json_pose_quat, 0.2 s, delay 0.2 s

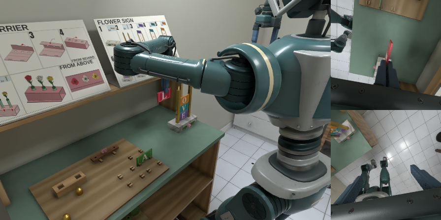R 355 -219 466, 0 0 -100, 0 -100 0, 110. L 477 218 271, 0 0 -100, 93 36 0, 3. Base. Camera -320 621 639, 79 -40 -47, -45 -89 1
{"right": {"position": [0.355, -0.219, 0.466], "rotation": [0.000, 1.000, 0.000, 0.000], "gripper": 0.110}, "left": {"position": [0.477, 0.218, 0.271], "rotation": [0.002, -0.567, -0.824, -0.001], "gripper": 0.003}, "base": [0.000, 0.000, 0.000]}

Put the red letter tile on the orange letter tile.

{"right": {"position": [0.355, -0.219, 0.465]}, "left": {"position": [0.512, 0.131, 0.315], "rotation": [0.002, -0.570, -0.822, -0.001], "gripper": 0.000}}
